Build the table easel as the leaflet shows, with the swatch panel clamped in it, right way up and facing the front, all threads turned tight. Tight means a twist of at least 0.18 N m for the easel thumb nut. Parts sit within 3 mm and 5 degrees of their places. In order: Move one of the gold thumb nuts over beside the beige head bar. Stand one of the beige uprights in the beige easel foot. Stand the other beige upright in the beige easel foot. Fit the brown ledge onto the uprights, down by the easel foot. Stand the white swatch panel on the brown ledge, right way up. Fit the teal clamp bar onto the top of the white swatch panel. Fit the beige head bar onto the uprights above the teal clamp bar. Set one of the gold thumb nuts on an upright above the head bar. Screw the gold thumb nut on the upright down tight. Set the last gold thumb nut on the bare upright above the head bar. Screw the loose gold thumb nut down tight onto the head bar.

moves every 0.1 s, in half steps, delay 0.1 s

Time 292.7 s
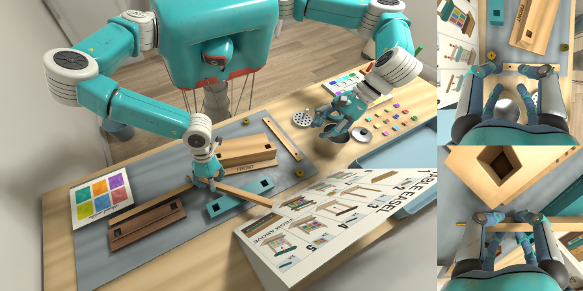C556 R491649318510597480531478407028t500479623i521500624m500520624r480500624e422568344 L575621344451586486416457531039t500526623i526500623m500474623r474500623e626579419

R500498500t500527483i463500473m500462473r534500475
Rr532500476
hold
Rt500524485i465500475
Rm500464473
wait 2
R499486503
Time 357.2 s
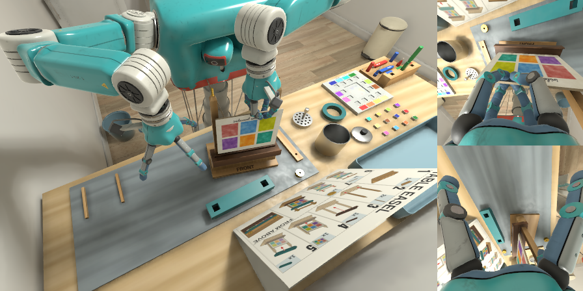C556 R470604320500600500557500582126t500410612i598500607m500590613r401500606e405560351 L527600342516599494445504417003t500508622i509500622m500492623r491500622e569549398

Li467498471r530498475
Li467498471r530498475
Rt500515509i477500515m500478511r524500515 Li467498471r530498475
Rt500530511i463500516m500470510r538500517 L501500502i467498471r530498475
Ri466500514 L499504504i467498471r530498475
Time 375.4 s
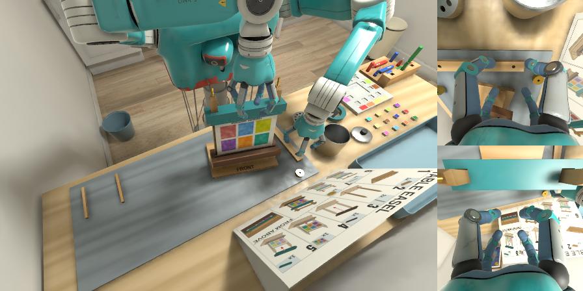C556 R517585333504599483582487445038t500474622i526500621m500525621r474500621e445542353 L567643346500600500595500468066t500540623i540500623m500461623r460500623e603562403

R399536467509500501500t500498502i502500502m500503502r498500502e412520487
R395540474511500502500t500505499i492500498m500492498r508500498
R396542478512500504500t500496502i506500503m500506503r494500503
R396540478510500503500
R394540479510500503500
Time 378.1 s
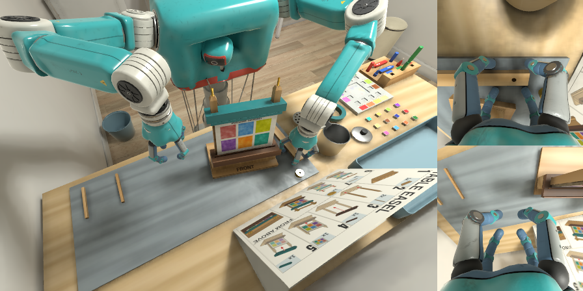C556 R470604320500600500583500444038t500474623i526500623m500526623r474500623e406554353 L566656345500600500594500467065t500539623i539500623m500461623r461500623e602570400

Lt500496500i495500500m500505500r505500500
Lt500496500i495500500m500505500r505500500
Lt500496500i495500500m500505500r506500500
Lt500496500i495500500m500505500r506500500
Lt500496500i495500500m500505500r506500500
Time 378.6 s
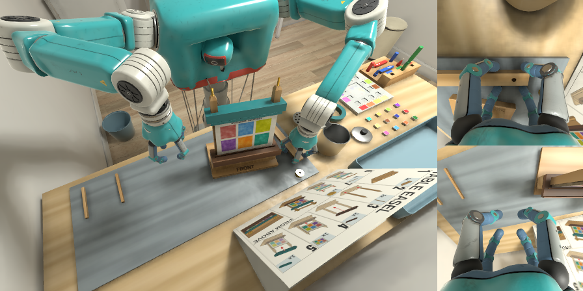C556 R470604320500600500583500444038t500474623i526500623m500526623r474500623e406554353 L566656345500600500594500467049t500532623i531500623m500469623r469500623e602570400

Lt500496500i495500500m500505500r506500500
Lt500496500i495500500m500505500r506500500
Lt500496500i495500500m500505500r506500500
Lt500498500i501500500m500505500r501500499
Lt500491497i486500495m500514495r515500494
Lt500481492i472500486m500527486r528500485
Lt500474485i463500476m500535476r537500475
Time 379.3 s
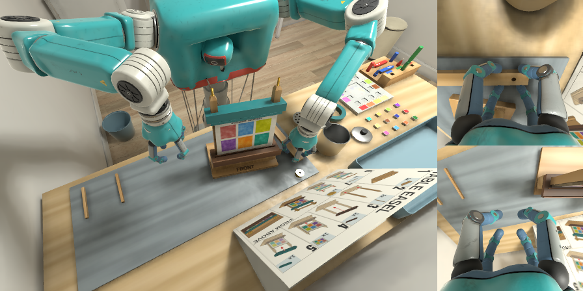C556 R470604320500600500583500444038t500474623i526500623m500526623r474500623e406554353 L566656345500600500594500467037t500527623i526500623m500476623r476500623e602570400

Lt500475486m500533478r535500477
Li465500477
Lt500477487i465500478
hold
L499494503
L499484503
L501468502
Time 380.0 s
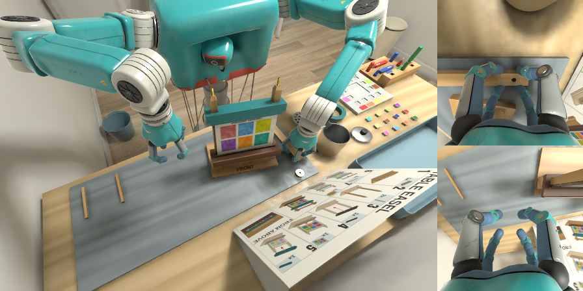C556 R470604320500600500583500444038t500474623i526500623m500526623r474500623e406554353 L566656346500600500594500467033t500524622i524500622m500477622r478500623e602570400

L499446504500502500500
L499428509500508500500
L501412527500524500500
L502406546499542498500e527438539
L502406557499552498500e530438547
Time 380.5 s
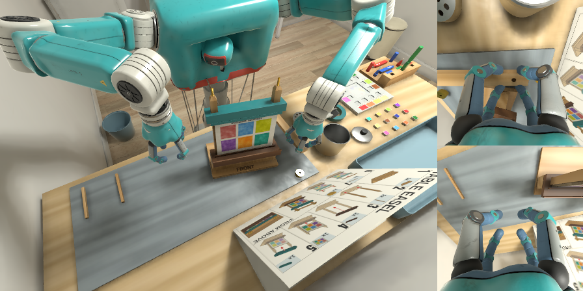C556 R470604320500600500583500444038t500474623i526500623m500526623r474500623e406554353 L567641348500600500591500459033t500524622i524500622m500477622r478500623e605561404

L502408559499556498500e531444550
L502410559499558498500
L503410561499558498500
L502412559499558498500
L502414557499558498500
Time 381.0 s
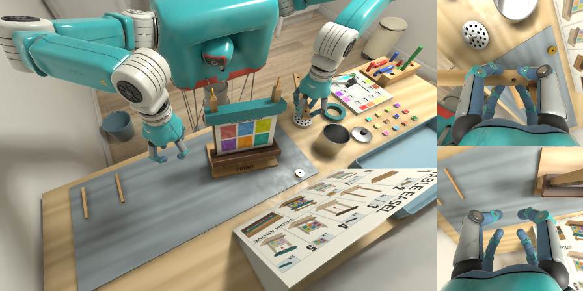C556 R470604320500600500583500444038t500474623i526500623m500526623r474500623e406554353 L567617363501600498559497419033t500524622i524500622m500477622r478500623e613547418

L500418553499556498500
L499422549499556496500
L499428543499558496500
L497432539501558496500
L497434537501558496500
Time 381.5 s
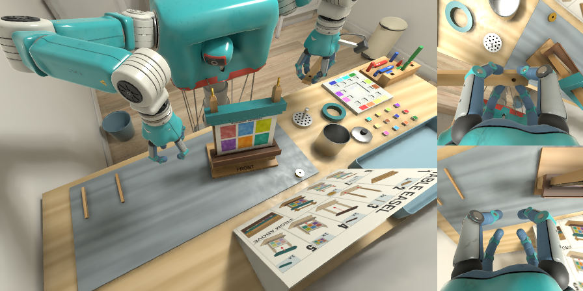C556 R470604320500600500583500444038t500474623i526500623m500526623r474500623e406554353 L567595377502600495508495400033t500524622i524500622m500477622r478500623e618540430

L495438534499558496500e503484525
L494444530499556496500e501486519
L492448526501556496500e498488511
L492450520501558496500
L492454518501558496500
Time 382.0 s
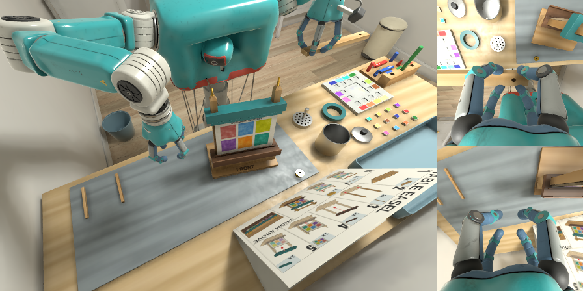C556 R470604320500600500583500444038t500474623i526500623m500526623r474500623e406554353 L566580385502600493456495411033t500524622i524500622m500477622r478500623e619536436

L491458516501558496500
L490460514499558496500
L489462510498556494500
L488464509500556494500
L486466507500558494500e489492493
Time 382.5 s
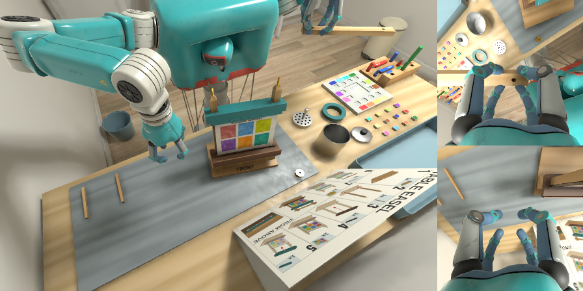C556 R470604320500600500583500444038t500474623i526500623m500526623r474500623e406554353 L564569388502600491416497446033t500524622i524500622m500477622r478500623e618535435

L487470505500558494500
L487472505500556494500m501533478
L487474500500556494500e487492494
L487476498499558492500e485484499
L484476497497558492500e484480502
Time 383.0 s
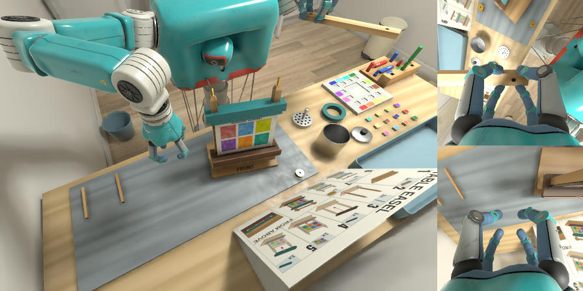C556 R470604320500600500583500444038t500474623i526500623m500526623r474500623e406554353 L560561389502600490400502498033t500524622i524500622m500477622r478500623e615533433

L483478495500558494500e483482500
L485482493500556494500e484492491
L483488489499556492500e483494489
L482490485499558492500e481492490
L481492482499558492500e481496483
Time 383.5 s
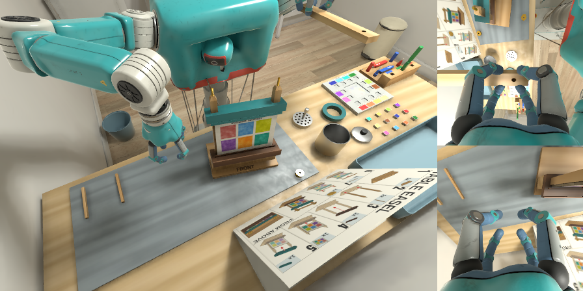C556 R470604320500600500583500444038t500474623i526500623m500526623r474500623e406554353 L557557387503599488411507544033t500524622i524500622m500477622r478500623e610530432

L479498478499556492500e481496483
L478504474499556492500e479496484
L476504470499558492500m501533478r534501478e479502478
L478508468498558490500i465501477m501533477r534501478
L478514463498556490500
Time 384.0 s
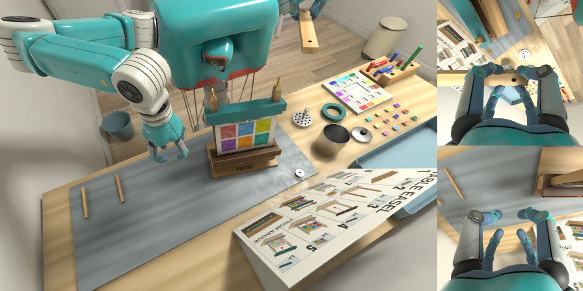C556 R470604320500600500583500444038t500474623i526500623m500526623r474500623e406555353 L551557380503599486452513587033t500524622i524500622m500477622r478500623e604529427

L475518460498556490500
L474520456498558490500
L472522453498558490500
L472526453499556492500
L472526453498556490500e471520466
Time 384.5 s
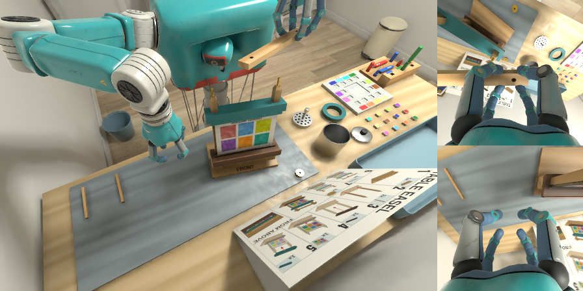C556 R470604320500600500583500444038t500474623i526500623m500526623r474500623e406555353 L544563368504599484504516599033t500524622i524500622m500477622r478500623e598534416

L474526452498556490500e469518469
L475534454498554490500e474524469
L479540459499546492500
L488536472501528496500i465501477m501533477r534501478
L496526489499512498500i465501477m501533477r534501478
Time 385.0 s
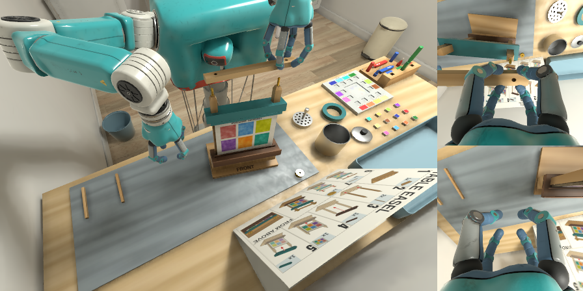C556 R470604320500600500583500444038t500474623i526500623m500526623r474500623e406554353 L538572355504598481552514584033t500524622i524500622m500477622r478500623e590541407

R499496503 L499512498i465501477m501533477r534501478
Li465501477m501533477r534501478
Li465501477m501533477r534501478
Li465501477m501533477r534501478
L499496504t500477488i465501477m501533477r534501478
L497498510i465501477m501533477r534501478
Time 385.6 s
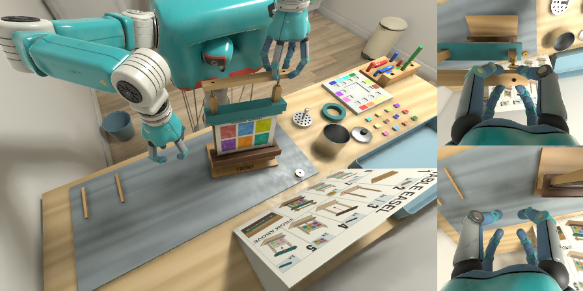C556 R470604320500600500583500444038t500474623i526500623m500526623r474500623e406554353 L537577353504598481556514581033t500524622i524500622m500477622r478500623e590543406

L495504515i465501477m501533477r534501478
L495510517502500499500i465501477m501533477r534501478
L496514518i465501477m501533477r534501478
L498516511i465501477m501533477r534501478
L499516503i465501477m501533477r534501478
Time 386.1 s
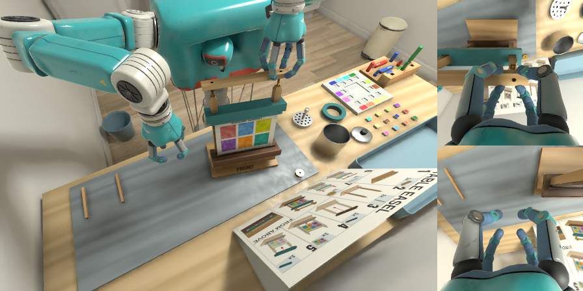C556 R470604320500600500583500444038t500474623i526500623m500526623r474500623e406554353 L536579356504598482557513581033t500524622i524500622m500477622r478500623e592544406

L499512498i465501477m502534477r534501478
L497508499i465501477m502534477r534501478
Li465501477m502534477r534501478
Lm502534477r534501479
Li465501478m502534477r534501479
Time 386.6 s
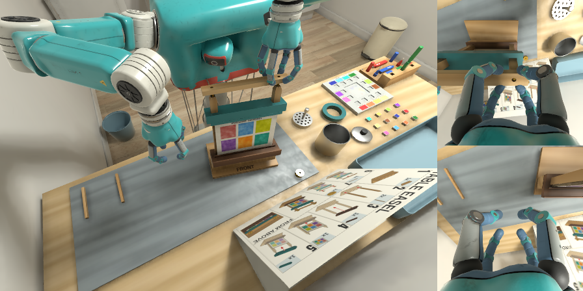C556 R470604320500600500583500444038t500474623i526500623m500526623r474500623e406554353 L536582356504598482557513582033t500524622i524500622m500477622r478500623e592545405

L501498502i465501478m502534477r534501479
Li465501477m502534477r534501478
L501500502i465501477m502534477r534501478
L500502500i465501477m502534476r534501478
L499506498i465501478m502534477r534501479
L499508498i465501478m502534477r534501479
L499508498i465501477m502534477r534501479
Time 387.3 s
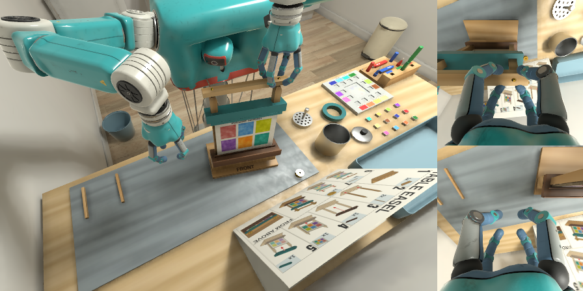C556 R470604320500600500583500444038t500474623i526500623m500526623r474500623e406554353 L536584355504598482557513582033t500524622i524500622m500477622r478500623e593546405

L500504500i465501477m502534477r534501479
L500500500i465501478m502534477r534501479
Li465501478m502534477r534501479
Li465501478m502534477r534501479
Li465501478m502534477r534501479
L499498503t500482492i472501485m502527484r527501486
Lt500494498i490500496m501510496r510500496
Lt500501500i501500500m500499500r499500500
Lt500502500i502500500m500498500r498500500
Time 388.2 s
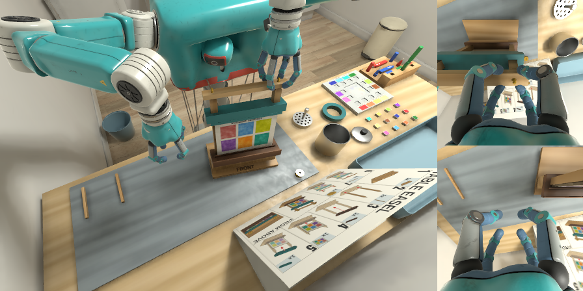C556 R470604320500600500583500444038t500474623i526500623m500526623r474500623e406554353 L536585355504598482557513581035t500525622i525500623m500477623r477500623e593547404

Lt500503500i503500500m500497500r497500500
Lt500503500i503500500m500496500r497500500
Lt500513500i512500500m500486500r486500500
Lt500513500i513500500m500486500r485500500
Lt500508500i509500500m500490500r489500500
Lm500496500r496500500
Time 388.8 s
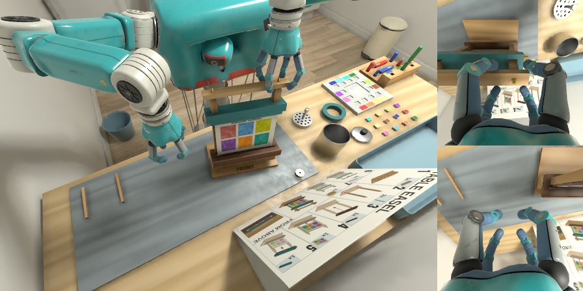C556 R470604320500600500583500444038t500474623i526500623m500526623r474500623e406554353 L536585355504598482557513581062t500539623i537500623m500463623r463500623e593547404

hold
hold
R512482509 L499486504t500492500i492500500m500508500r508500500
R527462516500502500500 L500472506t500489500i488500500m500512500r512500500
R546436526500506500500 L505450513500498500500t500489500i488500500
R559416534500508500500 L514434521500494500500t500497500i494500499m500506499r506500499
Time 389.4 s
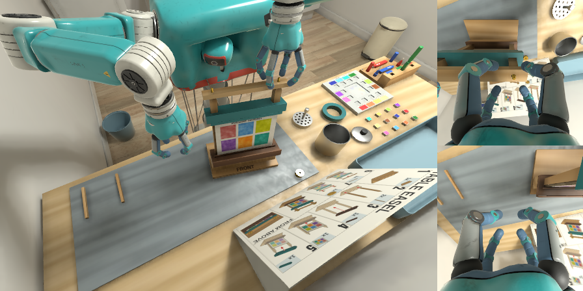C556 R474599322500600500582500443038t500474623i526500623m500526623r474500623e408553353 L537582355504598482556513582049t500531623i532500623m500469623r469500623e593546405

R569406539500508500500e561452503 L543432531501480502500t500488496i482500493m500518493r518500493
R573408542500508500500 L576438540501466504500t500498500i496500499m500504499r505500499
R574410545500508500500 L598444547501458504500t500489497i485500495m500515495r515500495e564474558
R575414549499510498500 L602450546503456503500t500504502i506500503m500494503r494500503e560466572
R576422557499512498500 L600462540504450505500t500503502i507500503m500493503r493500503e552468573
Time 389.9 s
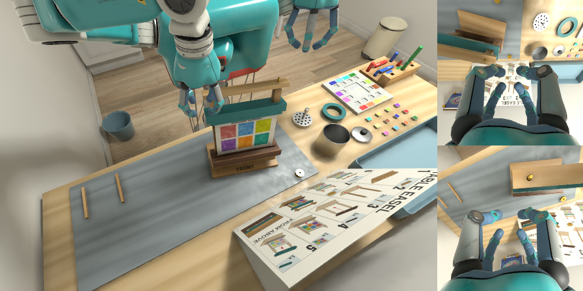C556 R492575332500600500577500437038t500474623i526500623m500526623r474500623e424541354 L554565365506599484533513594025t500521621i517500620m500483620r483500620e601538415

R579432565500512500500 L594476532502446506500e544476569
R582448572500512500500 L584500514502444506500e537492548
R581468581499514498500 L570524498505442507500e529506526
R572502587499516498500 L551548483505442507500
R563532590500514500500 L537564472502444506500
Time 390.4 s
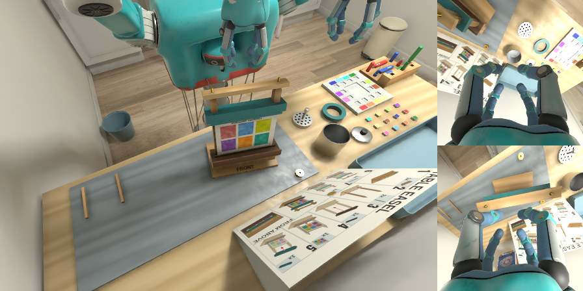C556 R514562352500600500569500427038t500474623i526500623m500526623r474500623e444531360 L577566369506599491481510598038t500526623i526500623m500474623r474500623e613534430

R550558586500514500500e531496510 L523582458502444506500
R541576579501514497500e525502504 L511596447504446505500
R530592566501514497500e522512496 L497602444503452503500
R522602556500512500500 L487604441501458504500
R515608548500510500500 L483602440499462504500
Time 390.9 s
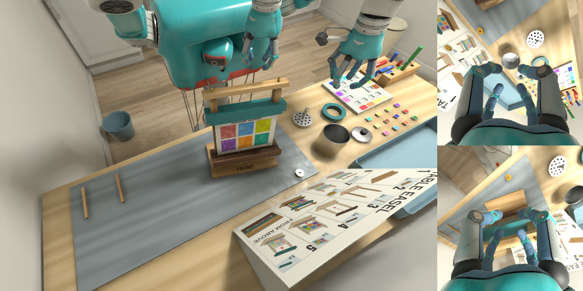C556 R525582372500600500558500419038t500474623i526500623m500526623r474500623e453531362 L581591356505600497437505577039t500526623i526500623m500474623r474500623e614543422

R512612538499510498500 L478602440499464504500
R505614530501510497500e524532485 L472600440501468504500
R501616525502510499500e528532488 L470600441501470504500
R499616522500510500500 L470600441501472502500
R498618518499510498500 L470598441501472502500
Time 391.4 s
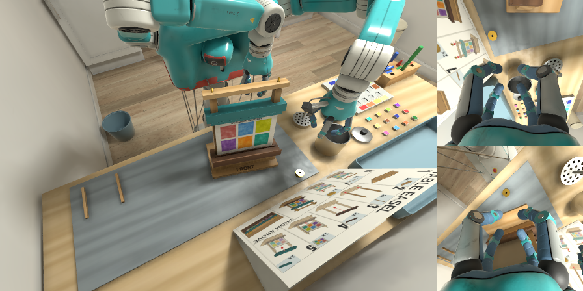C556 R528614381500600500550500414038t500474623i526500623m500526623r474500623e461539359 L574619340502600500415502553039t500526623i526500623m500474623r474500623e605557406

R495616515499508498500 L466596440499474503500
R494610513500508500500e535546491 L467592444499476503500
R495584510 L476572458501482502500
R496554506499504498500 L484546474501486502500
R495526504 L491520488
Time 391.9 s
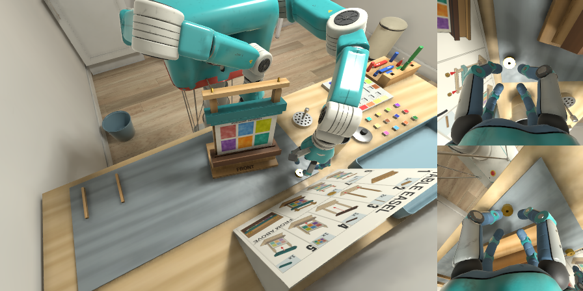C556 R527642384501600500544500410038t500474623i526500623m500526623r474500623e470552356 L567643326500600502406500534039t500526623i526500623m500474623r474500623e588576394

R499506503500500500500 L497504497
hold
hold
R496504501
R494514502
